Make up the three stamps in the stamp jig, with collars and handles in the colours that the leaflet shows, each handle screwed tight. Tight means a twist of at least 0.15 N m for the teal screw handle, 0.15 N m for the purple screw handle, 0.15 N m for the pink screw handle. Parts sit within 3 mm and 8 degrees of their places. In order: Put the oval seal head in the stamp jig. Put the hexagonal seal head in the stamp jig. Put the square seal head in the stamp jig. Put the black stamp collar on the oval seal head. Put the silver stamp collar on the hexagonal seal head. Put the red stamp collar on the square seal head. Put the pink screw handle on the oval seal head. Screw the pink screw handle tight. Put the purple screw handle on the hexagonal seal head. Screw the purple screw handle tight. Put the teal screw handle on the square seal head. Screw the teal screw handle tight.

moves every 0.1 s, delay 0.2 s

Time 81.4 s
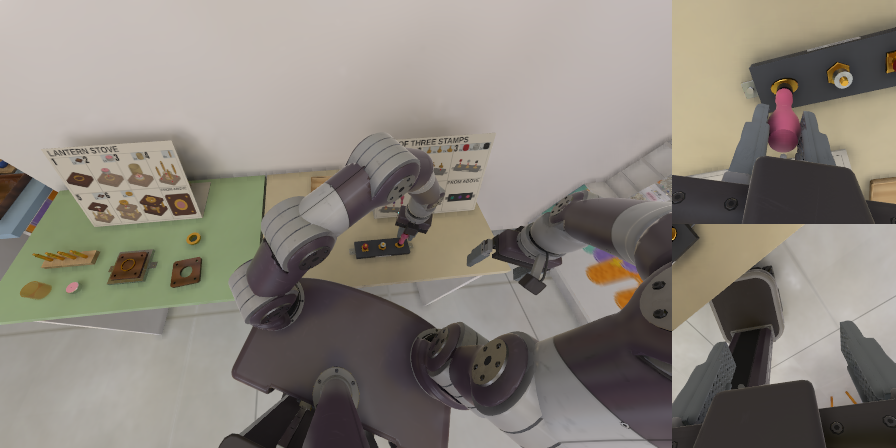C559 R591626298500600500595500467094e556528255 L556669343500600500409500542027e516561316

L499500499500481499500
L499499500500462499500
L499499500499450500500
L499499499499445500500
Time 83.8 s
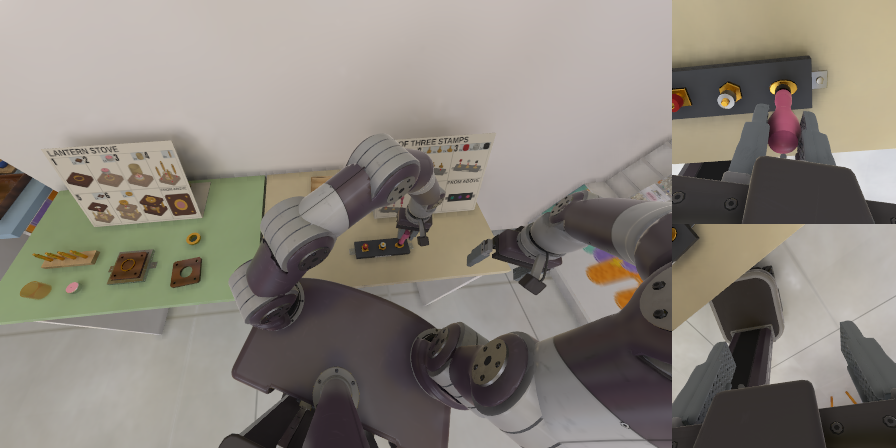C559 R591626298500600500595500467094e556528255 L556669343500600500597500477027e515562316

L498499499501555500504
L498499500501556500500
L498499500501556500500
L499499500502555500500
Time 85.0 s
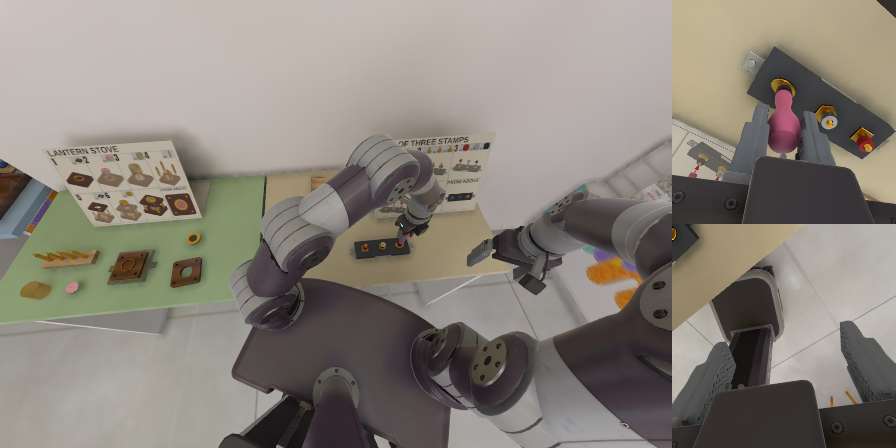C559 R591626298500600500595500467094e556528255 L556669343500600499408500461027e515562316

L500499499501553500515
L499499499501543499510
L498500499500531499500
L499500500500517500500
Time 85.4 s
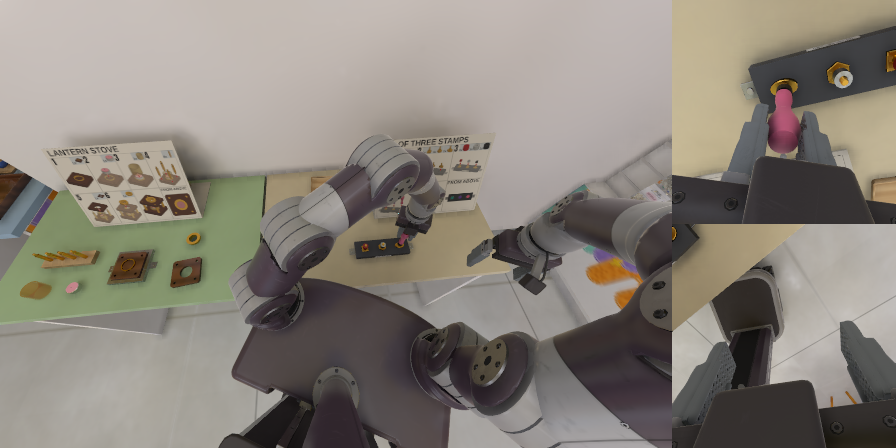C559 R591626298500600500595500467094e556528255 L556669343500600500410500543042e516562316

L499499500
hold
hold
hold
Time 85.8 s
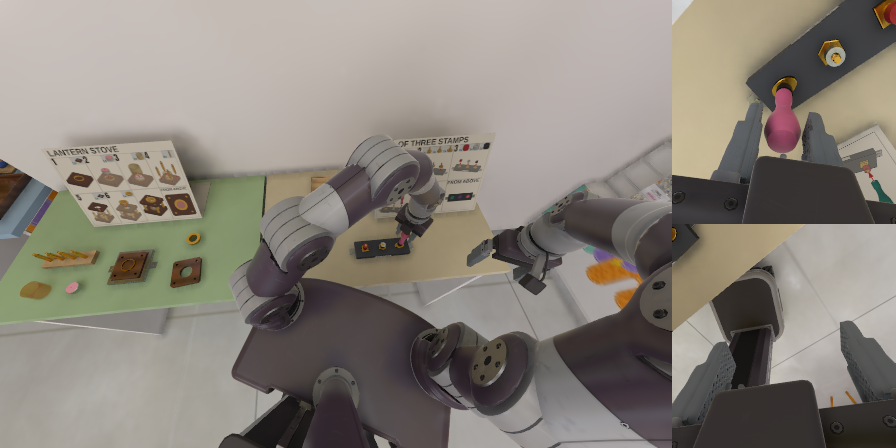C559 R591626298500600500595500467094e556528255 L556669343500600500426500568037e515562316

hold
L499499499500488500500
L499499499500473500500
L499499499500459499500
L499499499499448499500
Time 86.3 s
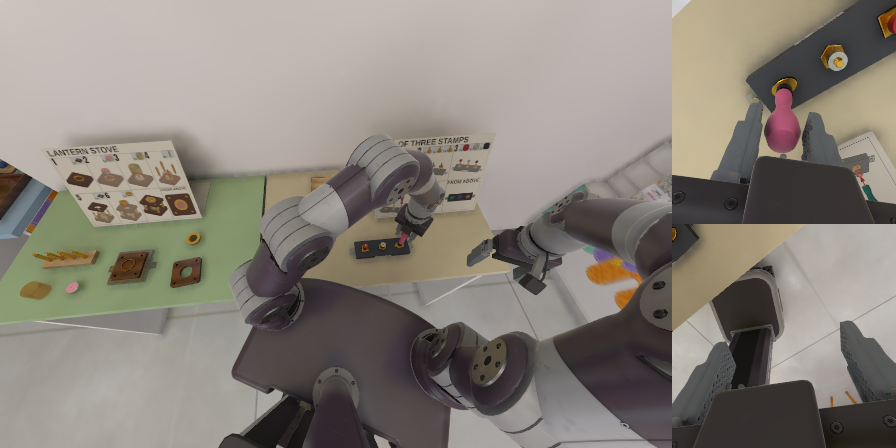C559 R591626298500600500595500467094e556528255 L556669343500600500414500551037e515562316

L499499499499443500500
L499499500499442500500
L499499500499442500500
Re500501500 L499499499499442500500e503498501
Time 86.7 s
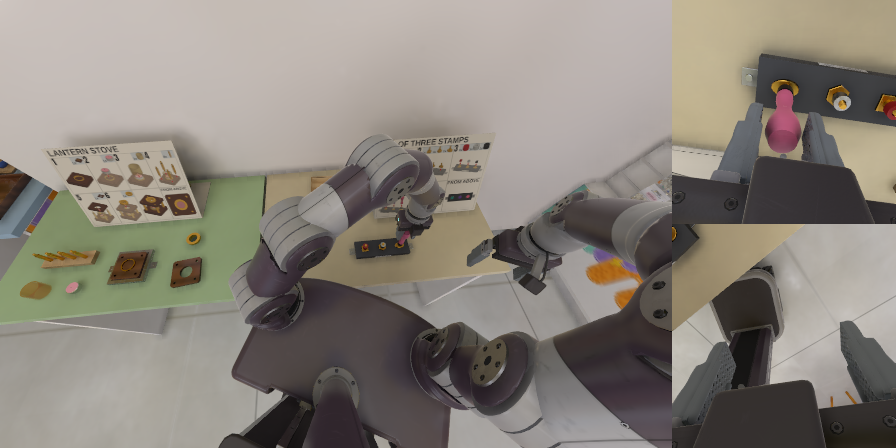C559 R591626298500600500595500467094e556528255 L556669343501600500404501471037e515562316

L499500499500442500500
L499500499500442500500
L498499499499442500500
L499498500499442500500
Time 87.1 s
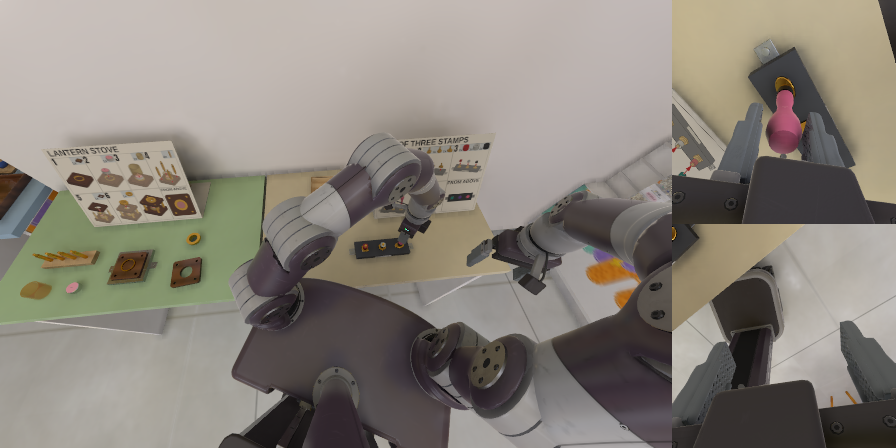C559 R591627298500600500595500467094e556528255 L556669343500600500453501412037e516561316

L499499500499442500500
L499500499499442499500
L499499499499442499500
L498499499499442500500
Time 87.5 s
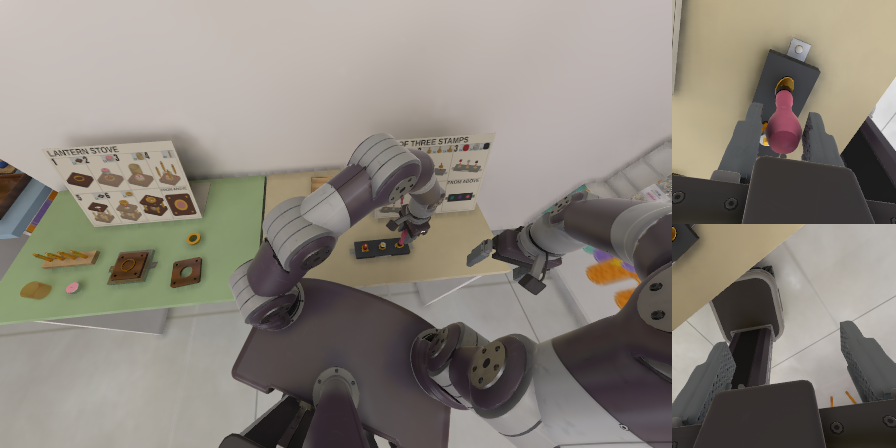C559 R591626298500600500595500467094e556528255 L556669343501600500549500413037e516562316

L498499500499442500500
L499499500500442500500
L499499499500442500500
L499499499499442499500
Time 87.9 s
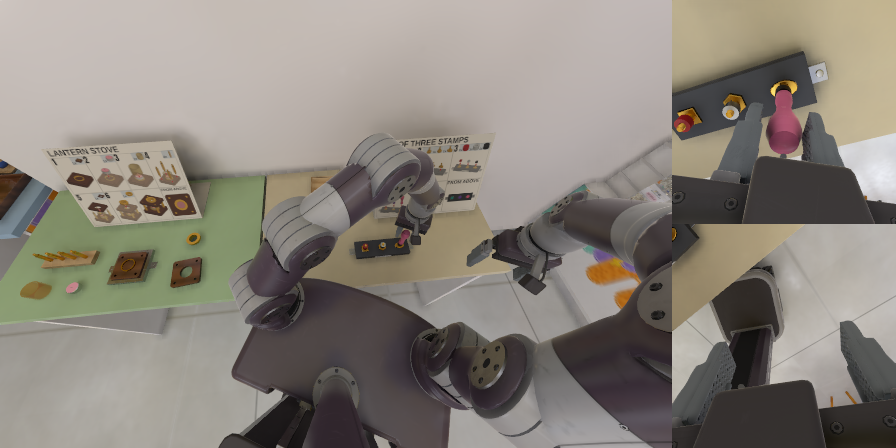C559 R591626298500600500595500467094e556528255 L556669343500600500599500483037e516562316

L499499499499442499500
L499499499499442500500
L499499499499442500500
L499499500500442500500
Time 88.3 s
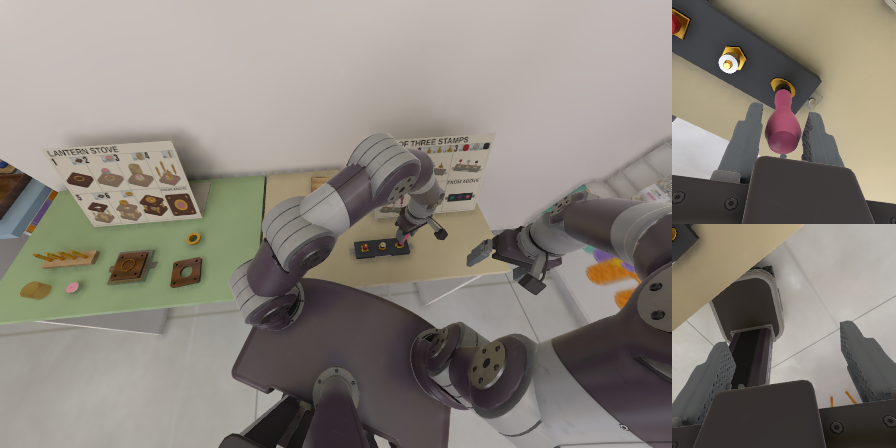C559 R591626298500600500595500467094e556528255 L556669343500600500575500566037e516562316

L499499500500442500500
L499499499500444499500
L499499499500455499500
L499499499500470500484
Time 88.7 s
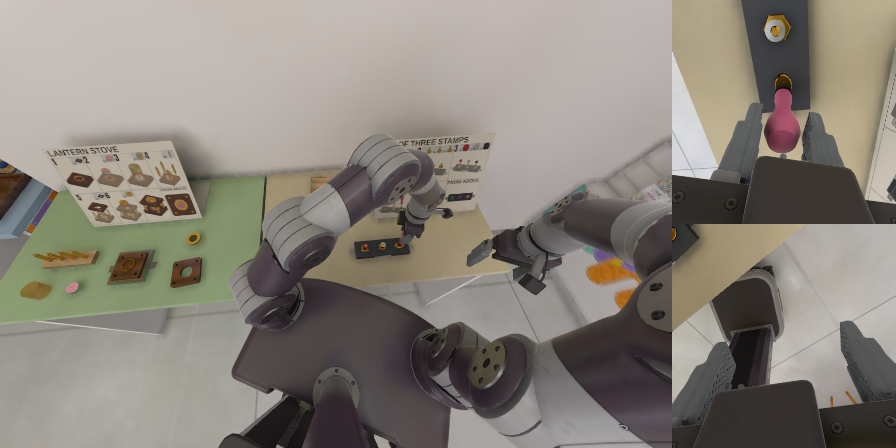C559 R591626298500600500595500467094e556528255 L556669343500600500497500600037e516562316

L499499500500495500500
L499499500500520500500
L499499500500540500500
L498499499501553500500
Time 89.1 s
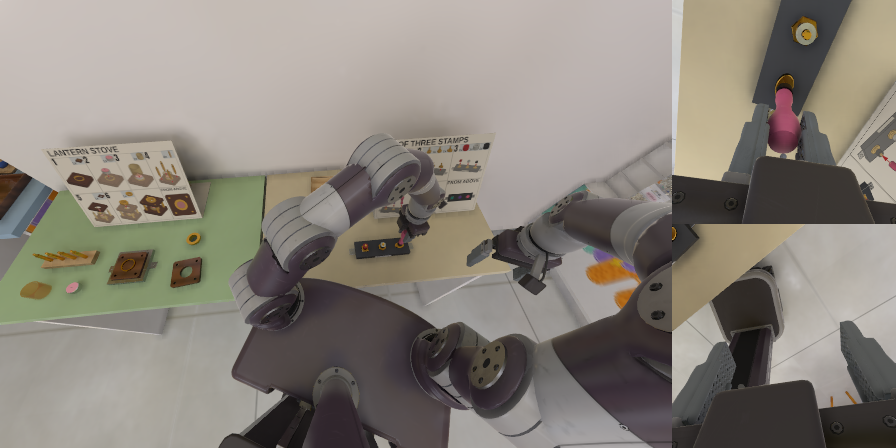C559 R591626298500600500595500467094e556528255 L556669343500600500485500599027e516562316

L498499499501557500493
L499499500501558500504
L499499500501558500500
L499499500501558500500
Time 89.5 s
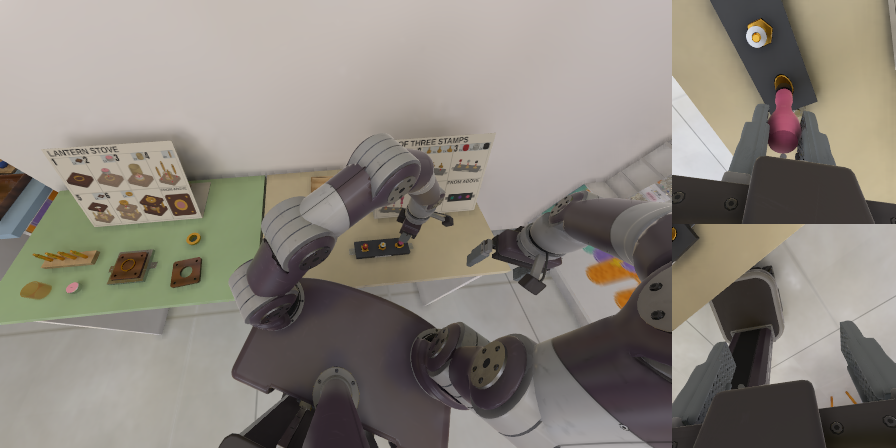C559 R591626298500600500595500467094e556528255 L556669343500600500564500577027e516562316

L499499500501558500500
L499499500501558499500
L499499500501558499500
L499499500501558500500
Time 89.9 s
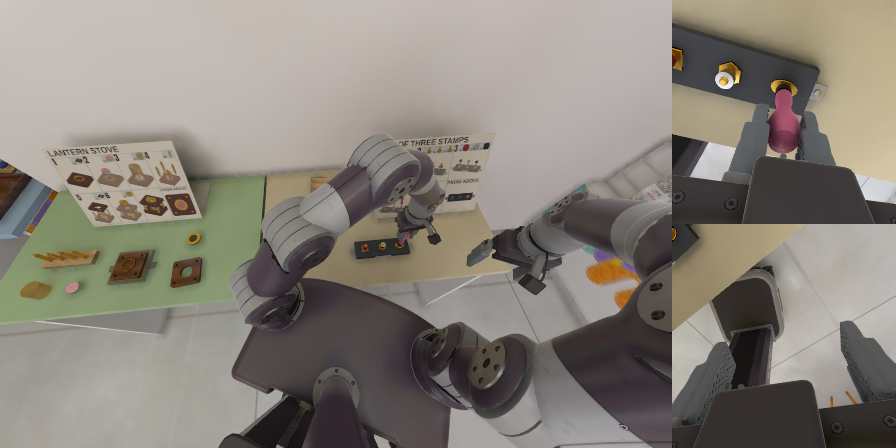C559 R591626298500600500595500467094e556528255 L556669343500600500600500498027e516562316

L499499499501558500500
L499499499501558500500
L499499500501558500500
L499499500501558500500
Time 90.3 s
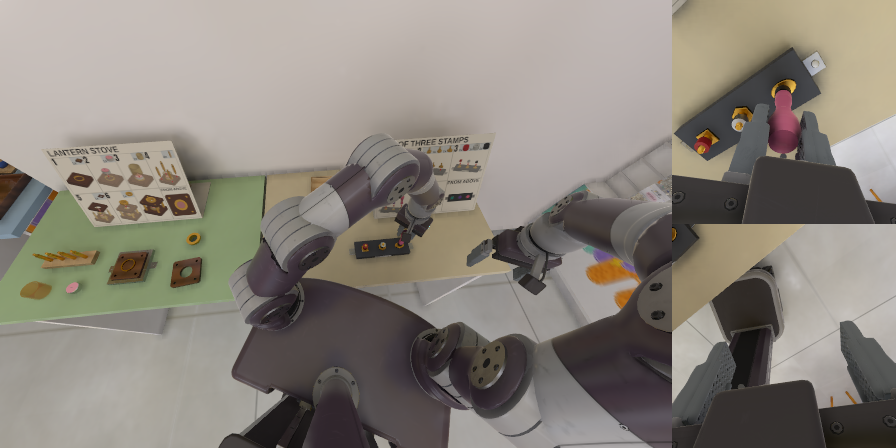C559 R591626298500600500595500467094e556528255 L556669343501600500570499429027e516562316

L499499500501558500500
L499499500502558500500
L499499500502559500500
L499499500502559500500
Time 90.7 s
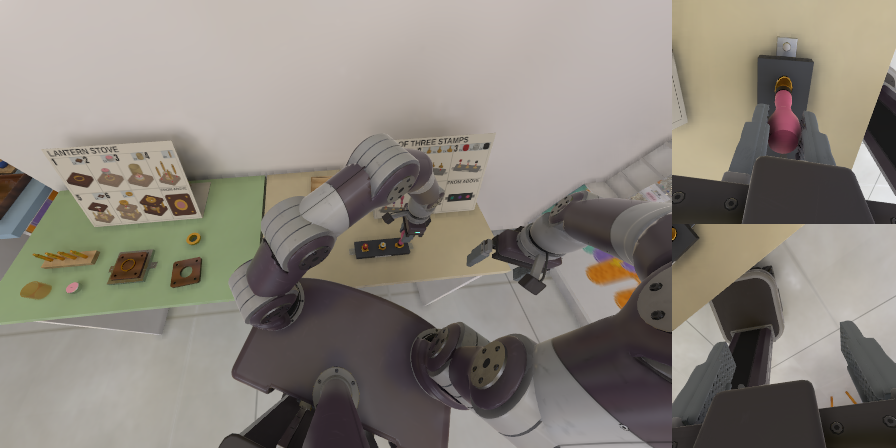C559 R591626298500600500595500467094e556528255 L556669343501600499478499403027e516562316

L499499500502558500500
L499499500502558499500
L499499500501558499500
L499499500501558499500
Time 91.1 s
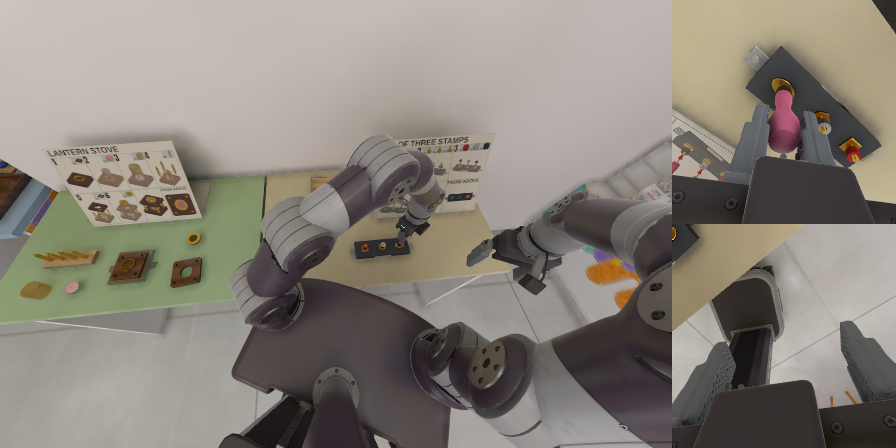C559 R591626298500600500595500467094e556528255 L556669343500600500410500457027e516562316

L500499500501558499500
L500499500501556499500
L500499500501545499500
L499499499501532499500
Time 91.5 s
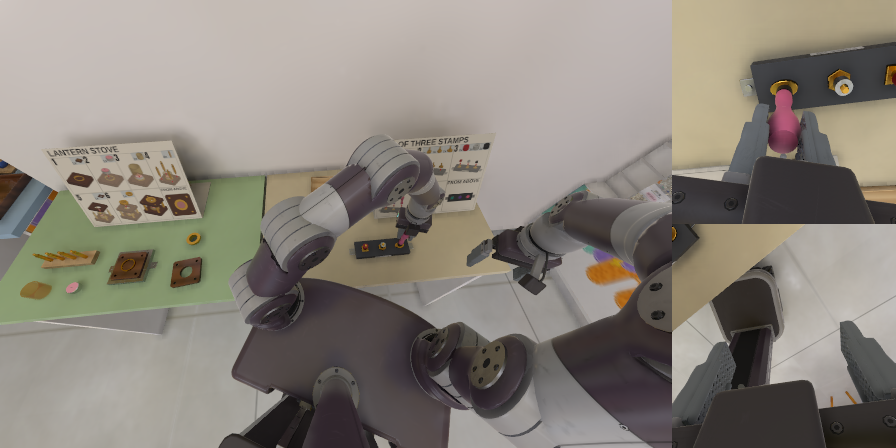C559 R591626298500600500595500467094e556528255 L556669343500600500405500532027e516562316

L499499499500518500500
hold
hold
hold
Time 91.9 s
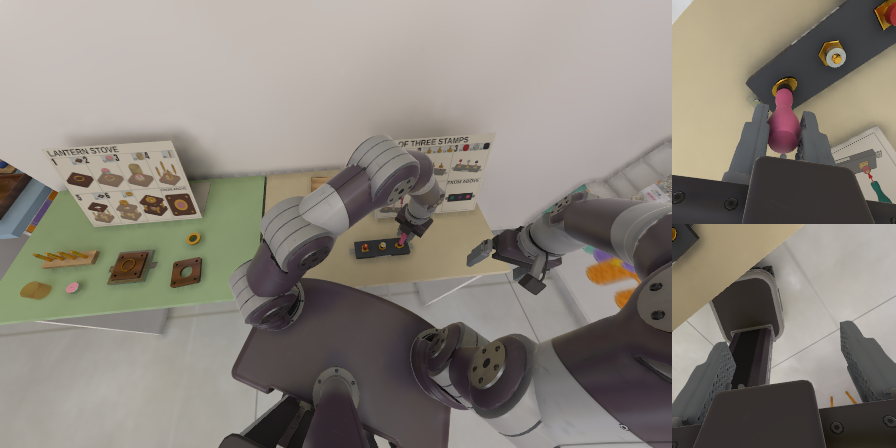C559 R591626298500600500595500467094e556528255 L556669343500600500426500568027e516562316

hold
hold
L499499498
hold
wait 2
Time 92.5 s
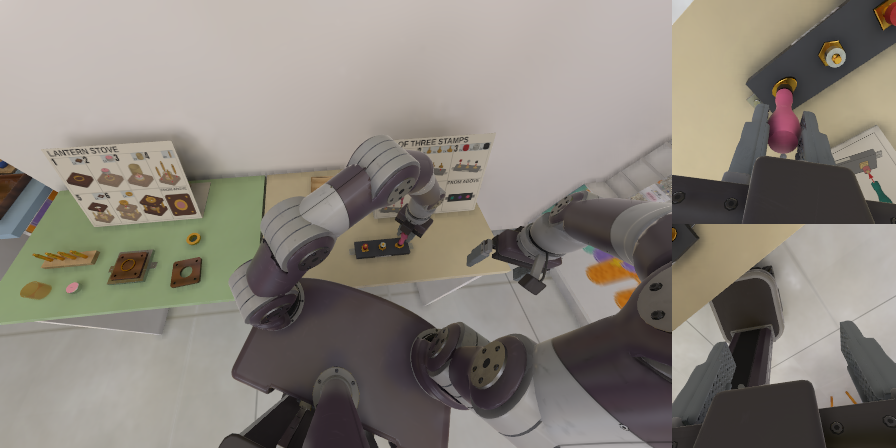C559 R591626298500600500595500467094e556528255 L556670343500600500426500567027e516562316

L499499499500488499515
L499499499500473499510
L499499499499459499500
L499499499499448500500
L499499500499443500500
